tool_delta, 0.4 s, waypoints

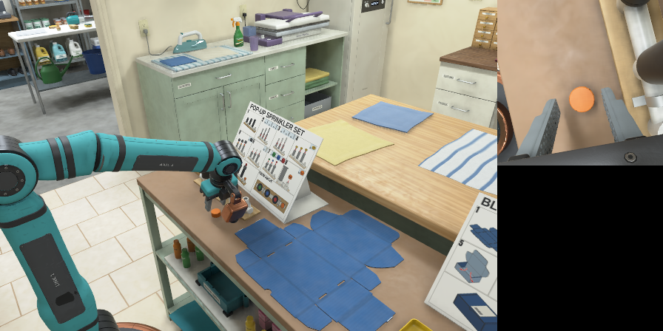R -144 745 1066, -22 93 30, 81 0 59, 48. Base. Camera 793, -2 49 87, 100 4 0

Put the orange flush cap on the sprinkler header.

R489500525 B500500500
